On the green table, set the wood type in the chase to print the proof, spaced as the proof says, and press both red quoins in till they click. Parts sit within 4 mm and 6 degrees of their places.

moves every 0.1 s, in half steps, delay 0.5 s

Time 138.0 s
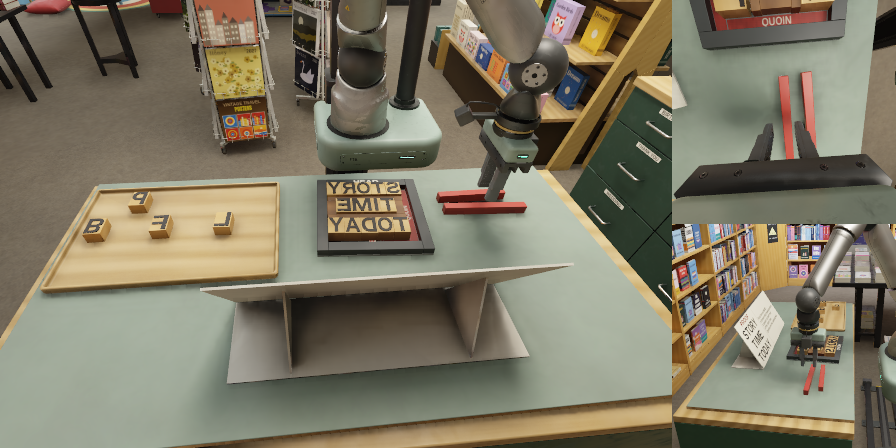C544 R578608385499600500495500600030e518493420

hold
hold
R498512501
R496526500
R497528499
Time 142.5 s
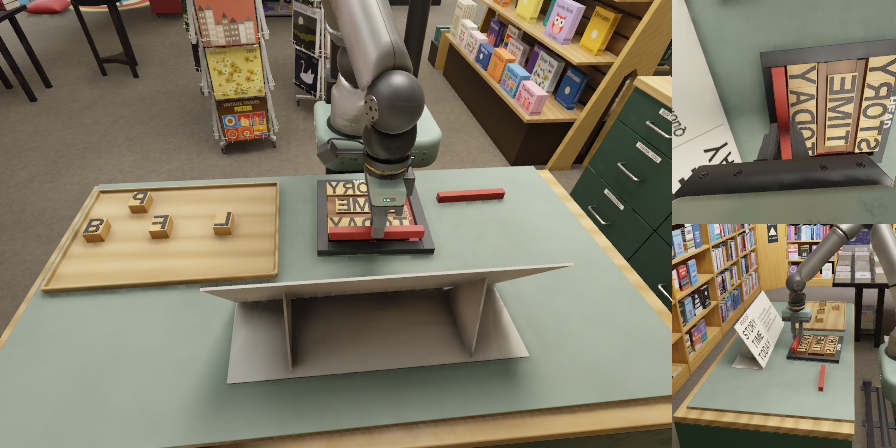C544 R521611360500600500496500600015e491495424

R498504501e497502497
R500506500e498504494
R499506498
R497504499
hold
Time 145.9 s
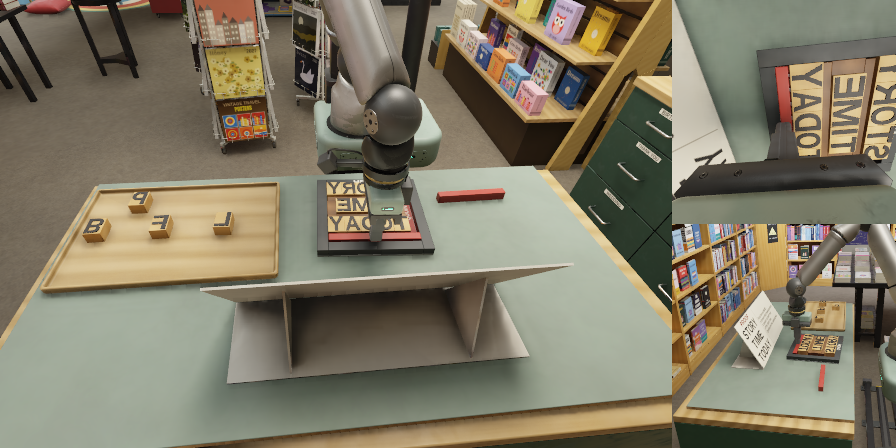C544 R521614360500600500496500600000e490497421

R504474505
R515446511500500500530
R553452533498498501500
R591478557
R608494570500496500500
R611498571502496499500e546484512
R612500573502494499500e543490507
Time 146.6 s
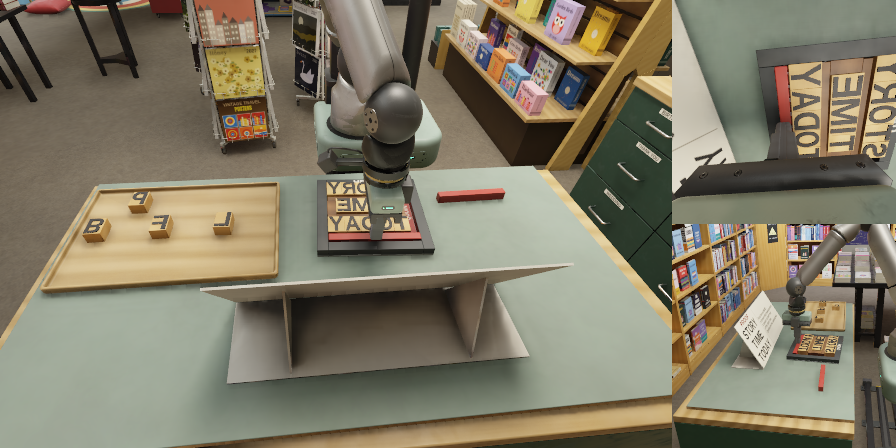C544 R522610361500600500496500600000e492494426

R612500573500494500500e546492504
R606502569500496500500
R595506562501496497500
R569516546501496497500
R543524528
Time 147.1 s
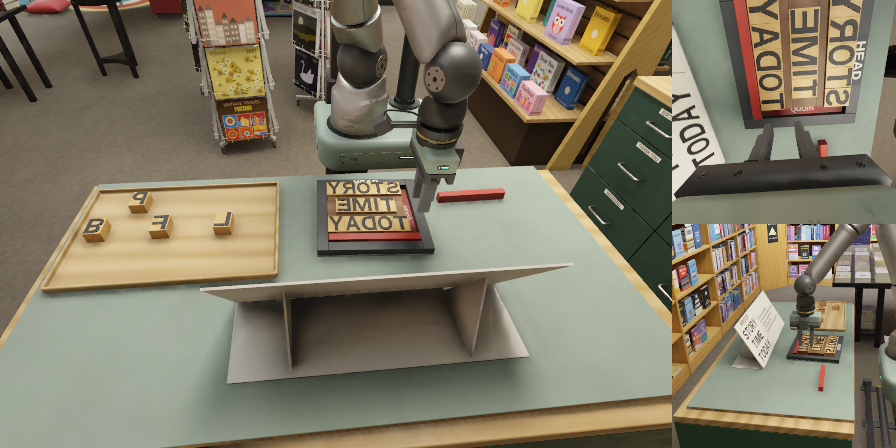C544 R548605378500600500493500600030e506488432

R521518511
R507508502500500500500
hold
hold
hold
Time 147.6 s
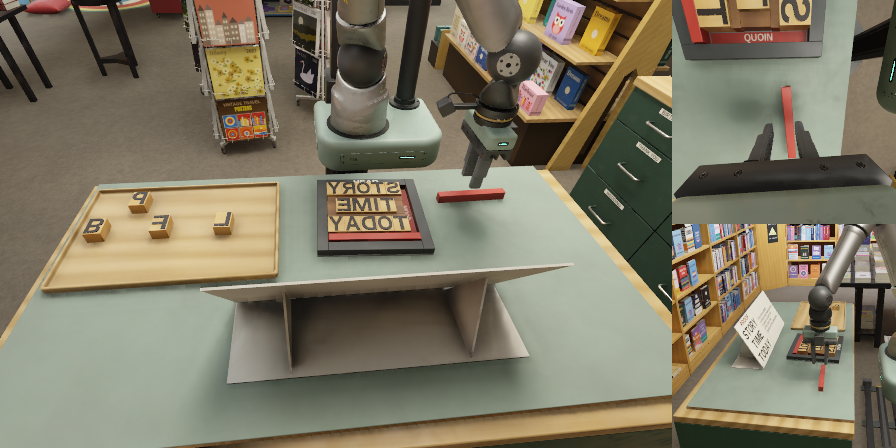C544 R573608394500600500489500599030e516489429

R500502500
hold
hold
R498514501
R500526500
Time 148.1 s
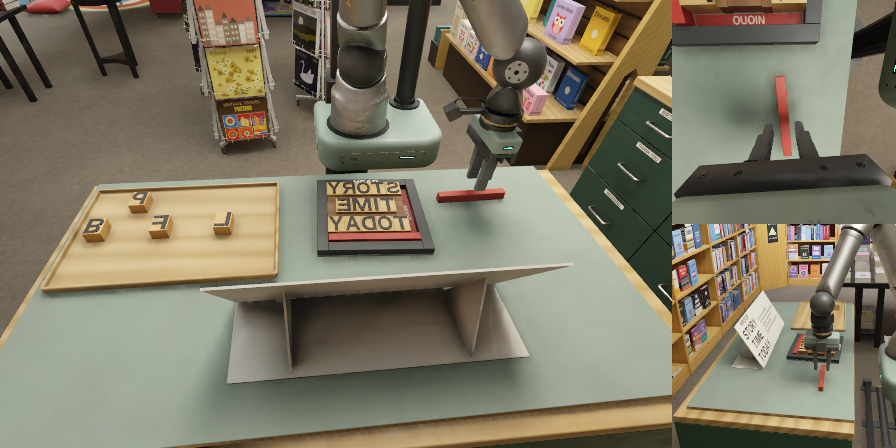C544 R574610395500600500489500599030e517489427

R500528500
R501524502
R500516500
R500508500
hold
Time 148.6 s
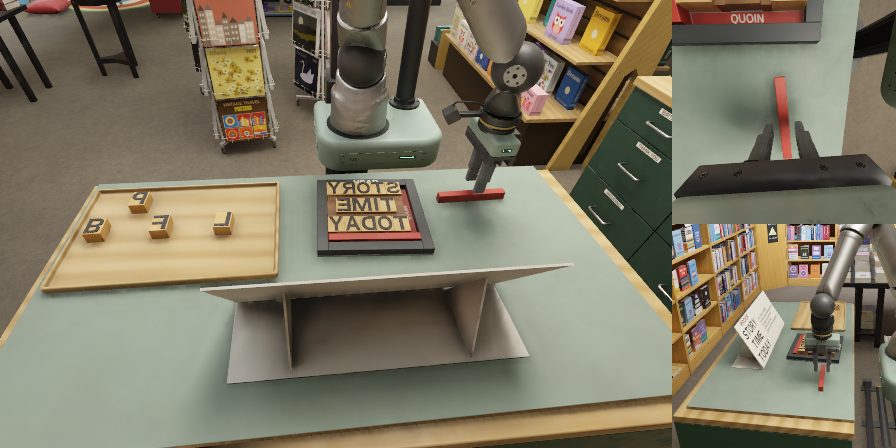C544 R574613395500600500489500599030e517490425

hold
R500500500500500500478
hold
hold
hold
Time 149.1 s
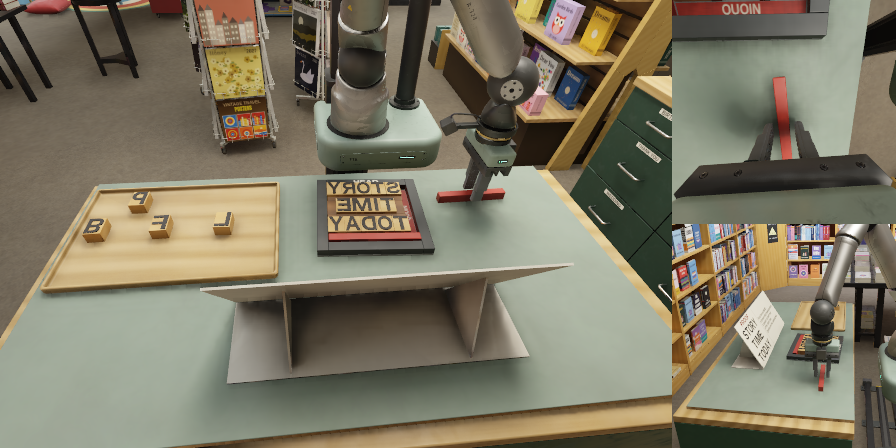C544 R574616395500600500489500599030e518492422

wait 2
R500492500
R499482498
R495468498
R485456495500504500500
R470458490500524500500
R455470483500546500500
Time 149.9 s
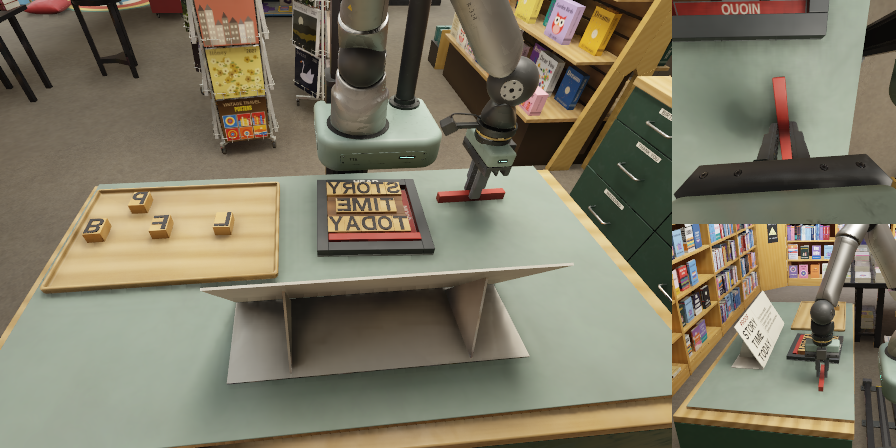C544 R574616395500600500489500599015e518491423

R445482480500566500500
R443490479500582500500
R443496479500588500500
R440498478500590500500
R440498478500590500500
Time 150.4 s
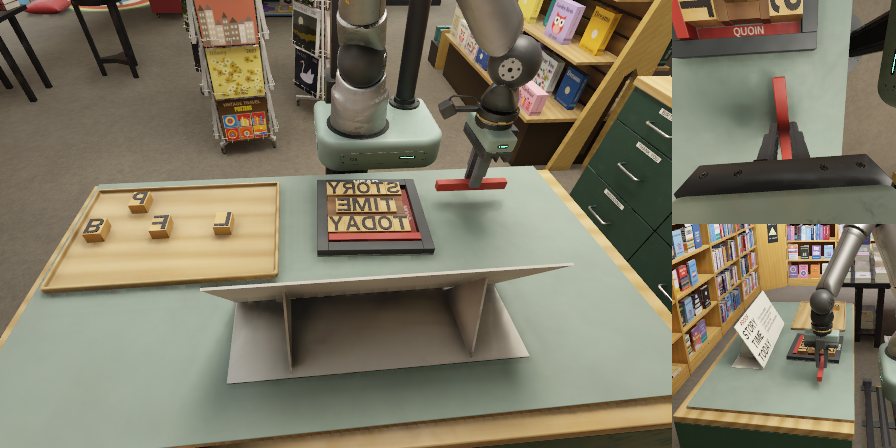C544 R569607393500600500502500600015e515486434

R442500477501588502500
R445502480501582502500
R452506482500574500500
R465510488500554500500
R480514493500532500500e488504485
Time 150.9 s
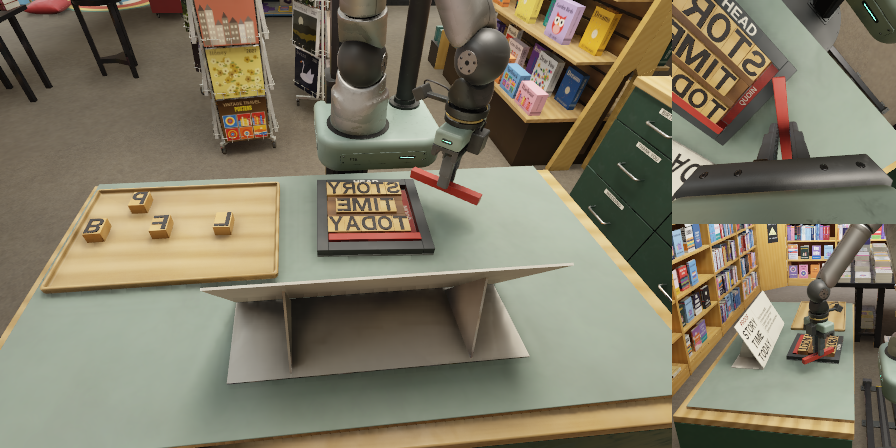C544 R553605387500600500574500567015e516484442

R492510497498514501500e489504489
R497504499e497502497
R500502500500500500500e502502499
hold
hold
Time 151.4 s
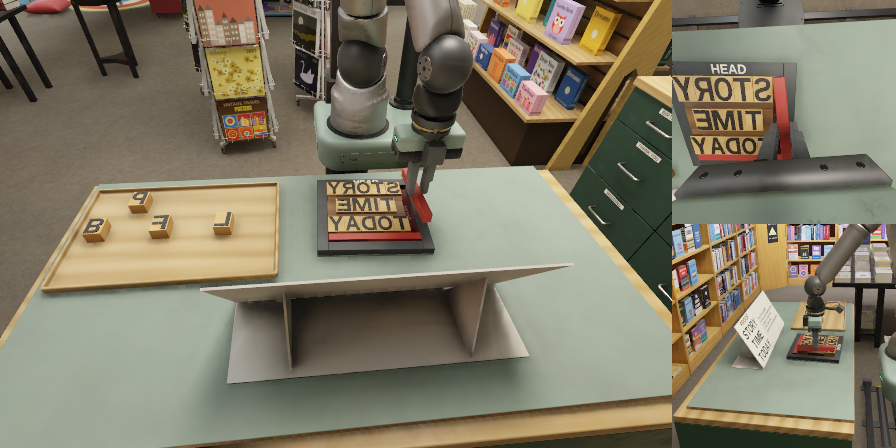C544 R541607383500600500600500508015e514484441

hold
R501508502
R501518502
R500518500
R499512498
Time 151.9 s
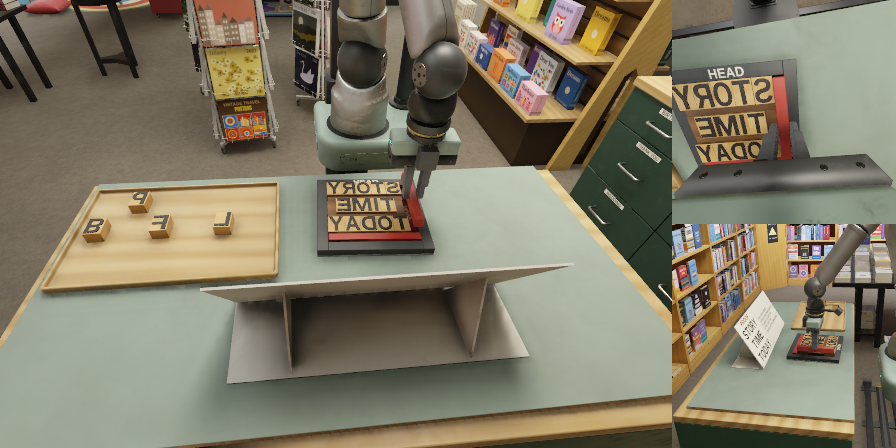C544 R540608382500600500600500504015e514485440

R496506500
R491502499
hold
R496500501
R498504501
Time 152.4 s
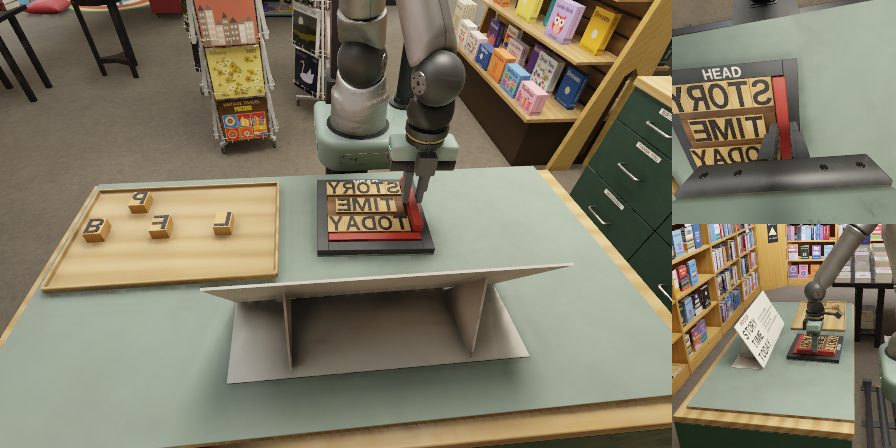C544 R540611382500600500600500504015e513486437

R500510500
R500514500
R500514500
R503506501
hold
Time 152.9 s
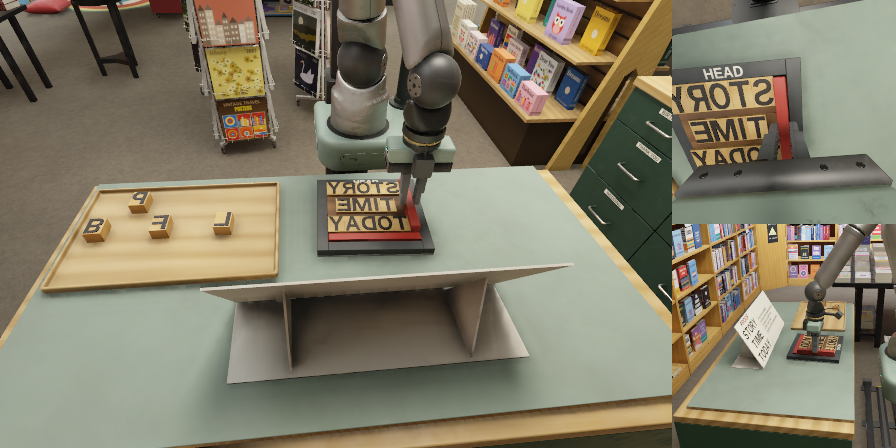C544 R539612382500600500600500504015e512486437

R500500500
hold
R500500500500500500510
R500500500500500500506
hold
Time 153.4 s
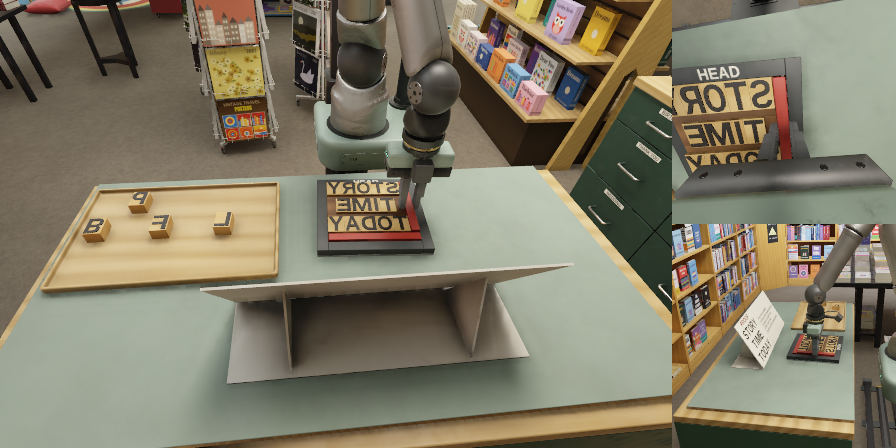C544 R539615383500600500600500504015e512487434

hold
R500498500
R504492499
R506486500
R504488500
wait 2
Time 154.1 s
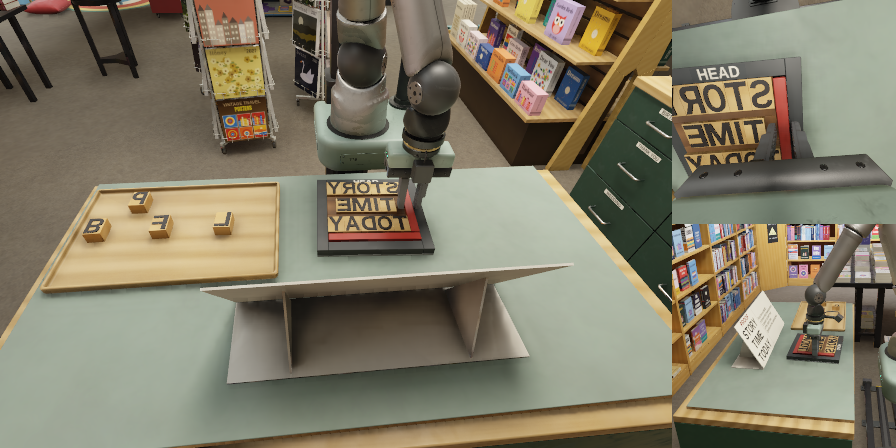C544 R539615383500600500600500504021e512487435

R500500500500500500479
hold
hold
hold
R500502500
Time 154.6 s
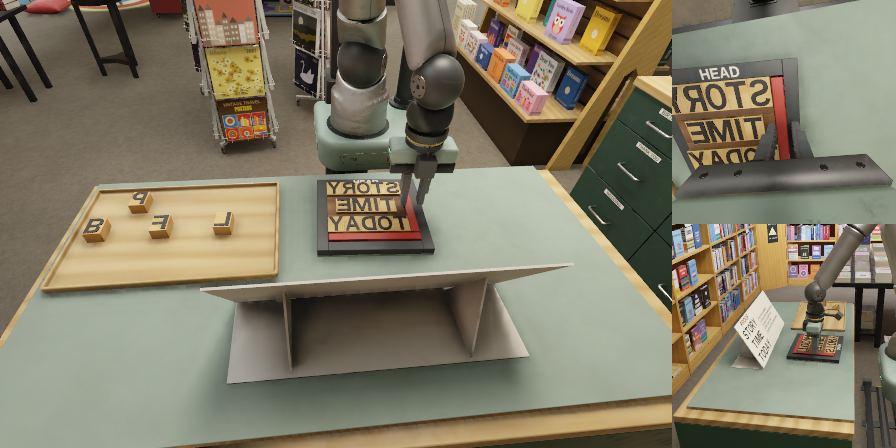C544 R540612382500600500600500504021e513486436

R500506500
R500510500
R500512500
R500512500
R500512500
R500516500
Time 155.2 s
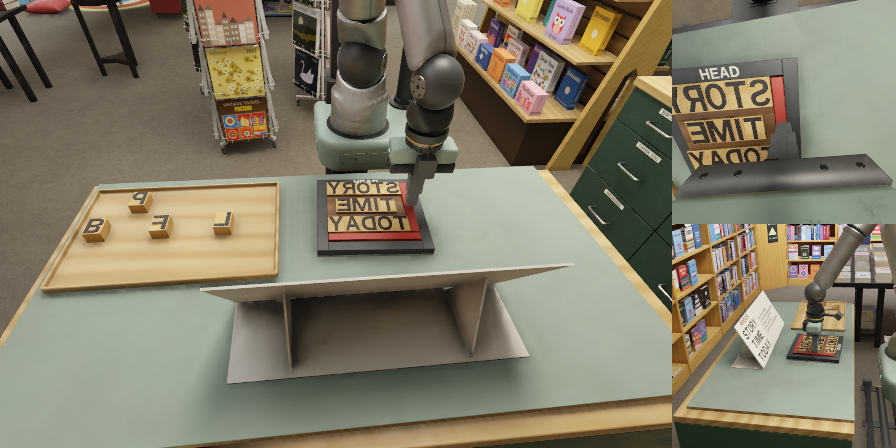C544 R540613382500600500600500504000e513486436

hold
R500516500
hold
hold
R500498500
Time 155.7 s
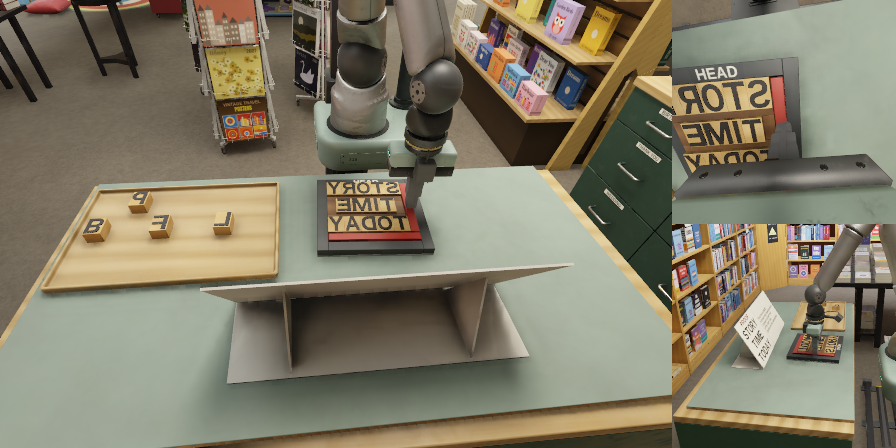C544 R540614382500600499600500504000e513487434

R499476498
R494432496
R485400489500500500540
R466402472500500500540
R447422456500500500540
R443456458502500499540
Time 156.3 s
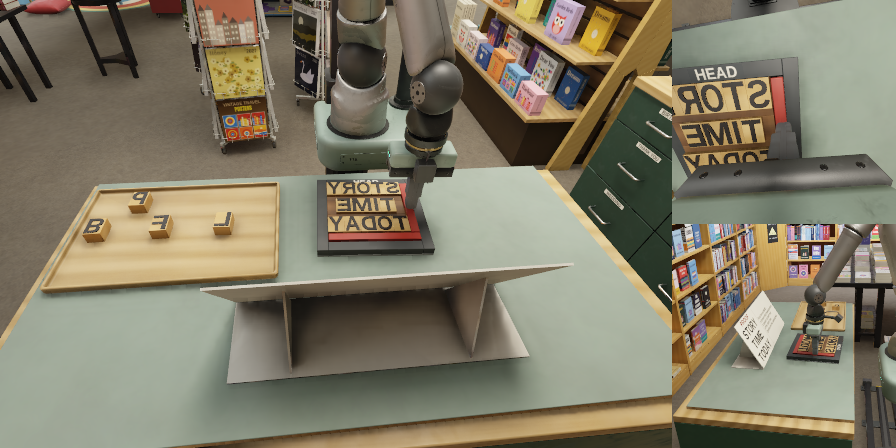C544 R540614382500600500600500504000e513486436

R452482465500500500540
R472496477500500500530
R490500491
hold
R500500500
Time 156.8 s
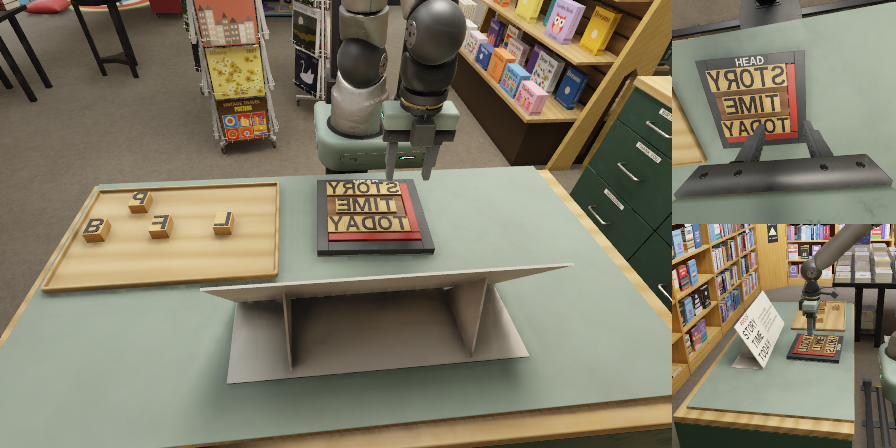C544 R531591375500600499600500504070e515483449

hold
hold
hold
hold
hold
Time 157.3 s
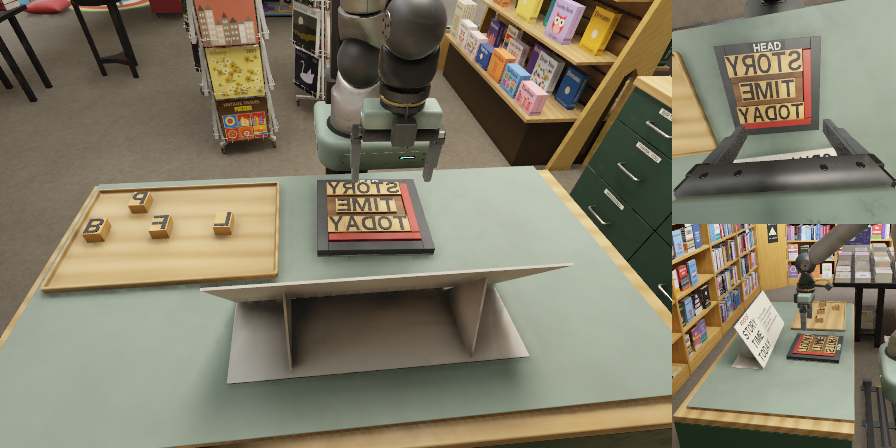C544 R526590371500600500600500504110e513483447

hold
hold
hold
hold
hold
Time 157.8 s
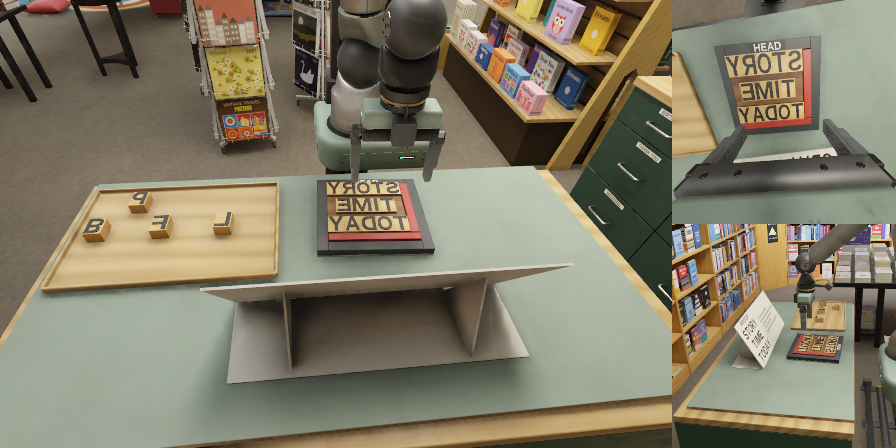C544 R526590371500600500600500504110e513483447

hold
hold
hold
hold
hold
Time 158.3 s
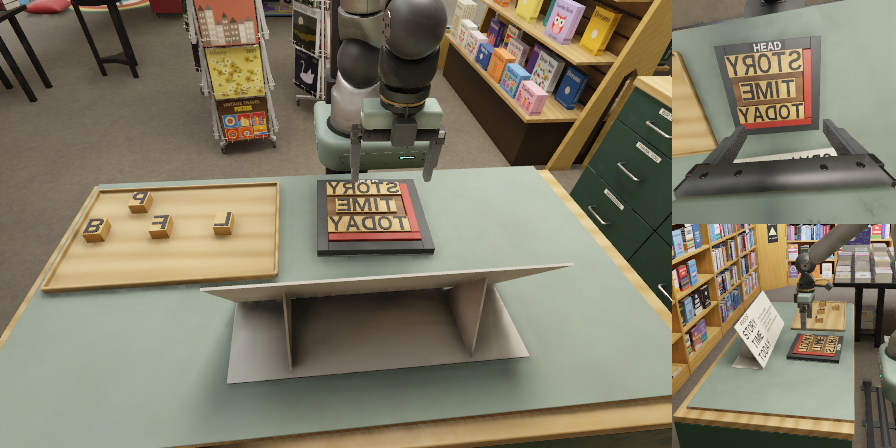C544 R526590371500600500600500504110e513483447

done
